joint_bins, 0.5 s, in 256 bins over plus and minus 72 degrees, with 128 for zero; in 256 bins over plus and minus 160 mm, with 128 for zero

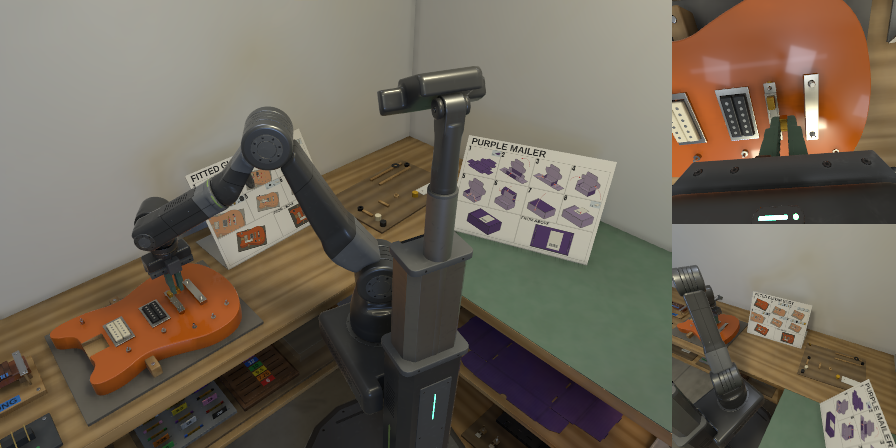R joints -69 38 81 0 62 55, 305 460 965, 0 -1 -100, 25 -97 1, 9. Torso joints 453. Base. Camera -783 451 1869, 75 -31 -59, -40 -91 -4

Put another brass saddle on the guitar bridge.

127 132 125 129 128 128 0 128 128 128 128
